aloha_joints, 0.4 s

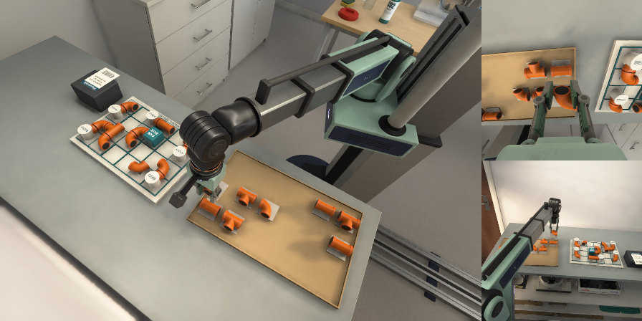R joints -55 97 126 126 0 -97 -19, 460 577 139, 0 0 -100, 96 -28 0, 30. Torso joints 610. Base. Camera 361 837 711, 6 -56 -83, -96 -25 10
[-0.952, 1.692, 0.126, 0.126, 0.003, -1.692, -0.333, 0.31, 0.610, 0.000, 0.000, 0.000]

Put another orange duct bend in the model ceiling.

[-0.805, 1.688, 0.146, 0.146, 0.003, -1.689, -0.461, 0.19, 0.610, 0.000, 0.000, 0.000]
